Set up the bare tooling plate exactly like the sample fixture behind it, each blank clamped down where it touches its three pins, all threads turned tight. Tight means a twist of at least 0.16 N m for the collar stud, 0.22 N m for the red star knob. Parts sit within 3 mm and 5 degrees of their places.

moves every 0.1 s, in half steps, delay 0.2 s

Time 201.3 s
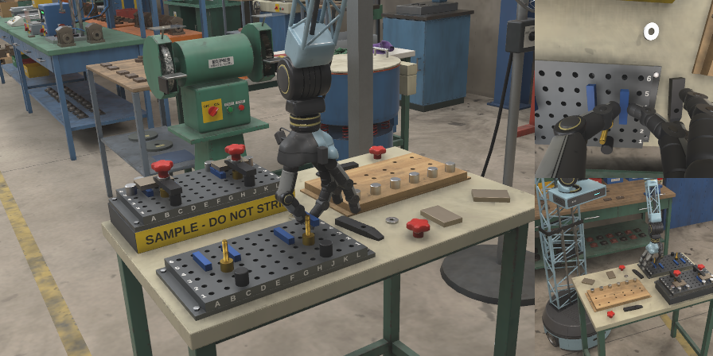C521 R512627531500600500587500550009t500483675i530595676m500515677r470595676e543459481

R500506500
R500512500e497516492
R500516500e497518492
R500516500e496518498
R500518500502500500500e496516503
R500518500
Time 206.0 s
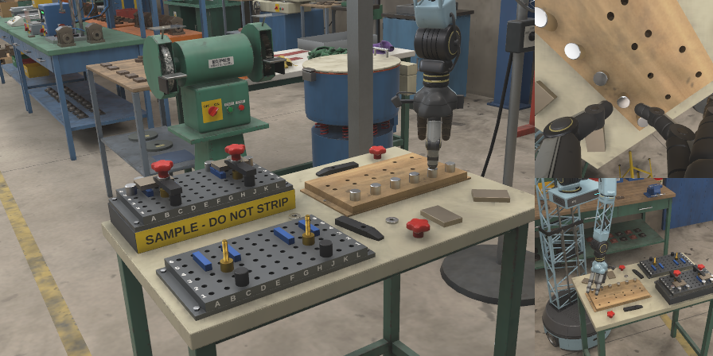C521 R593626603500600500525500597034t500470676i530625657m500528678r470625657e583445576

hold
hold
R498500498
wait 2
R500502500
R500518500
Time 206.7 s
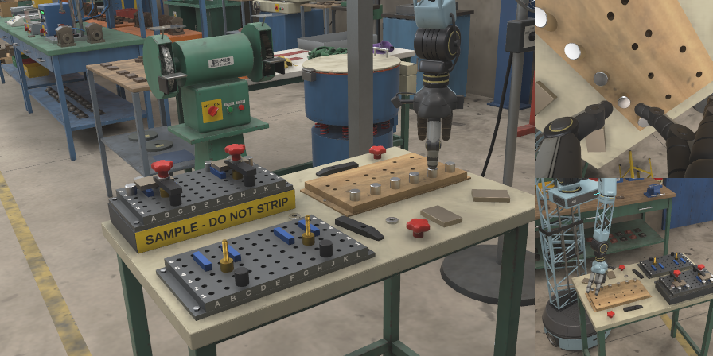C521 R593626602500600500526500597034t500470676i530625657m500528678r470625657e583445576

R500534498e509528521
R502538498e511530524
R502528502e508522517
R500514500
hold
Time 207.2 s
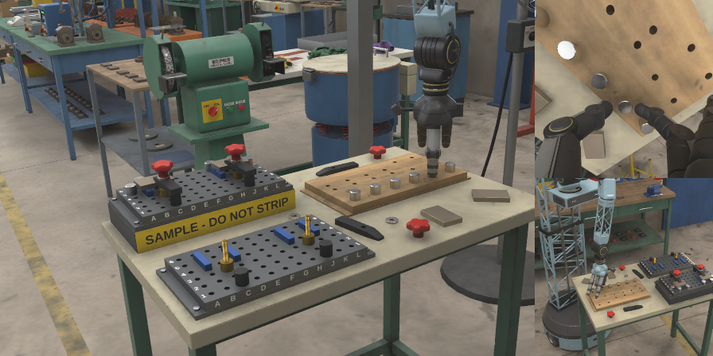C521 R593632602500600500526500597034t500470676i530625657m500528678r470625657e584450579

hold
hold
R500500500
hold
Rt500503500m500497500
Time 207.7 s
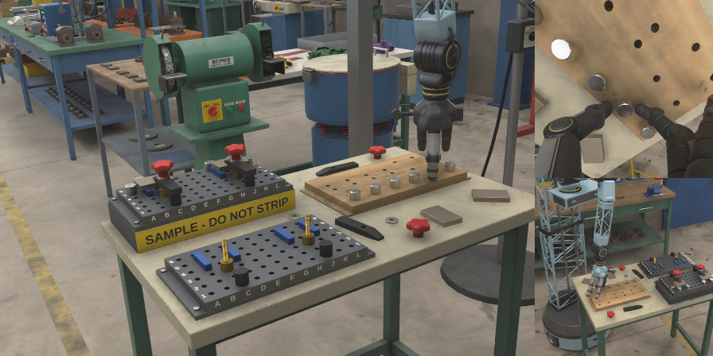C521 R593634602500600500526500597034t500470676i530625657m500528678r470625657e584451580

Rt500505500m500496500
Rm500496500
Rt500505500m500496500
Rt500504500m500496500
Rt500502499m500497499
Rt500505498i500497502m500492497r500497503
Rt500508497i500493506m500487495r500493506
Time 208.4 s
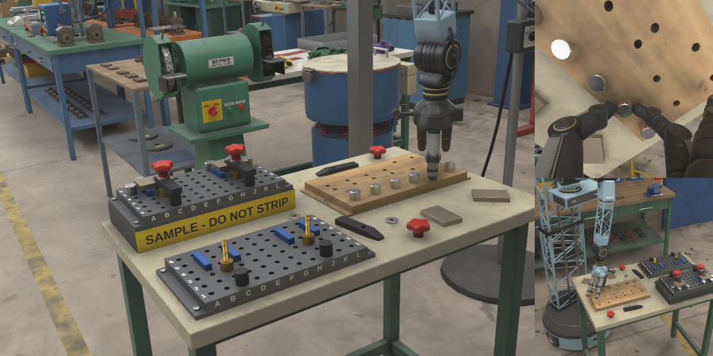C521 R593634602500600500526500597023t500476676i530625657m500523678r470625657e584451580

R500492500t500509497i500493506m500485495r500491508
R500478500t500509497i500492506r500492507
R500466500t500509497i500492506r500492506
R500464498t500510497i500492506r500492506
R489460493i500492505r500494504
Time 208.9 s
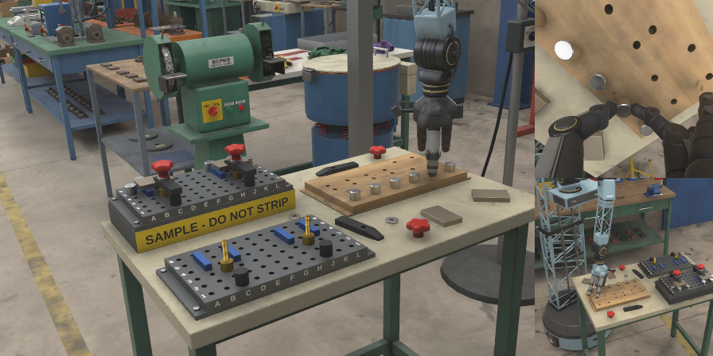C521 R593631602500600500526500597020t500477675i530616664m500520677r470616665e584450579

R472452482500502500500i500492505r500494504
R444452463500506500500t500509497i500493504r500497502
R416460445500510500500i500492504r500497502e428472400
R399472435500510498500e416488384
R392484430500510498500i500494503e417500378
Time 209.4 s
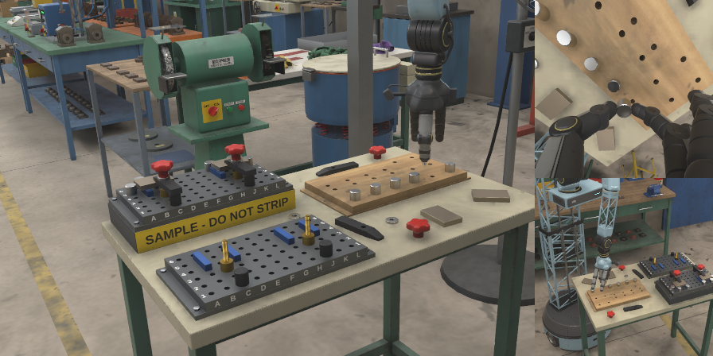C521 R585620597499600500528500596020t500478675i530605672m500521677r470607670e579440569

R392492428500512500500i500494503e425508379
R392494428500512500500e433512381
R390494428500512500500e439514377
R386494427500512500500e445520376
R384496427500512502500e453522377
